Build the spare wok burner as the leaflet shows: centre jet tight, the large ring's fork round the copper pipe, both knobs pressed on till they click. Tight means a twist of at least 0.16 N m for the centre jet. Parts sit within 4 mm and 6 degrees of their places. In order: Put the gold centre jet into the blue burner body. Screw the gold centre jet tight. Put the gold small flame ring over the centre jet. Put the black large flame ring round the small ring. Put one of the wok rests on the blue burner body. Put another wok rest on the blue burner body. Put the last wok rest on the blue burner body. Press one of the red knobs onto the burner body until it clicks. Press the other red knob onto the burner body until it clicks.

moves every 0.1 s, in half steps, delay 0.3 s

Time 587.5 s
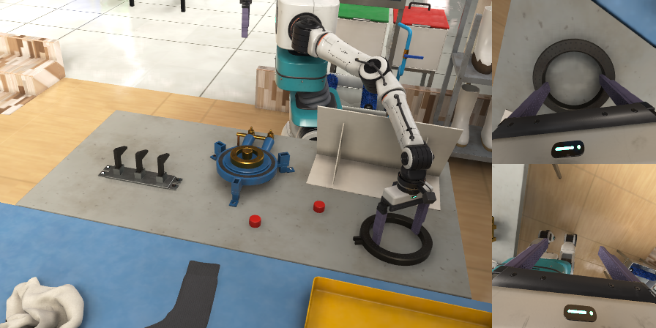C534 R503663738500600500505500600128e534574803 L611731505500600500408500461125e597638574

L501476499
L500466500
L500462503
L501474501
hold
hold
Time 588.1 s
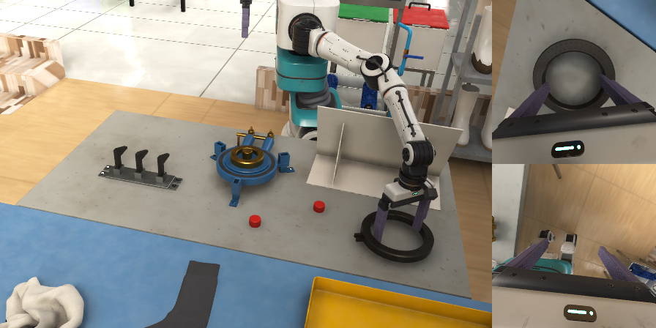C534 R503663737500600500505500600128e534574803 L611726505500600500408500461125e598634574

hold
hold
L490462507500504500500
L477436517500508500500
L454440536499518499500
L428460553500526500500
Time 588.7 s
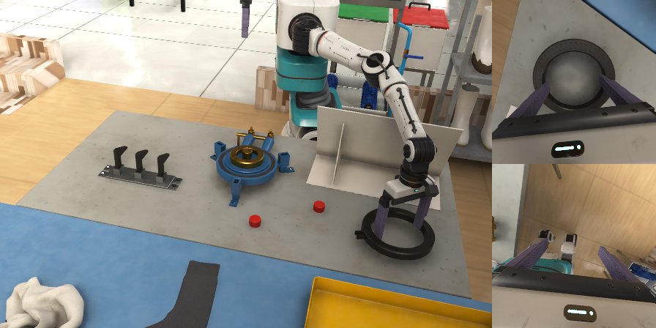C534 R503663737500600500505500600128e534574803 L612725504500600500408500461125e598633574

L410470563501532501500
L407472566501534501500
L404470568501534501500e502440527
L406470570501534501500e494444523
L404470568501536501500
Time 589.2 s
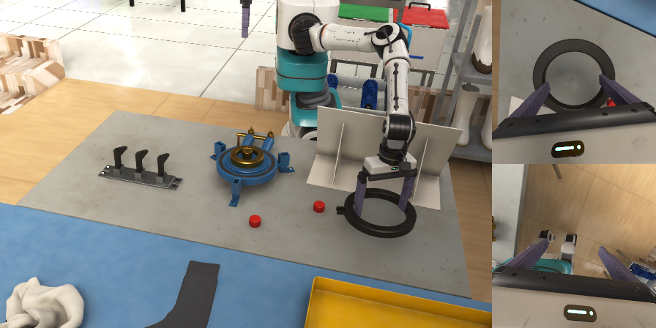C534 R503663737500600500505500600128e534574803 L597714515501600500402501480125e604614583

L403470567501536501500
L406470567501534501500e476454507
L404472568503534503500e469454503
L404472568503536503500
L403470567501536501500
